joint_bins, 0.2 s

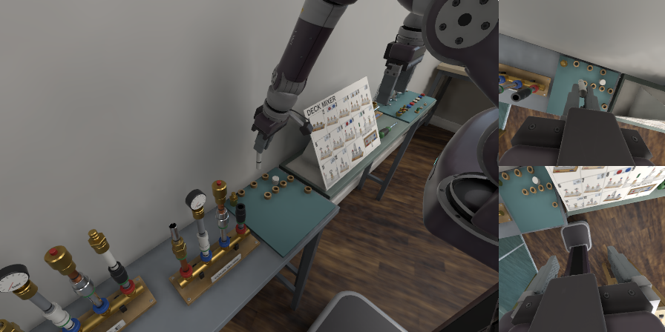R joints -13 -1 24 122 0 35 13, 327 -125 383, 0 0 -100, 0 -100 0, 94. L joints -8 49 5 102 -32 7 46, 532 142 235, 30 3 -95, 12 -99 1, 14. Torso joints 942. Base. Camera 124 585 677, 54 -53 -65, -69 -72 1

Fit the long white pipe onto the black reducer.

128 128 128 128 128 128 128 255 146 101 143 145 110 121 138 0 128 128 128 128
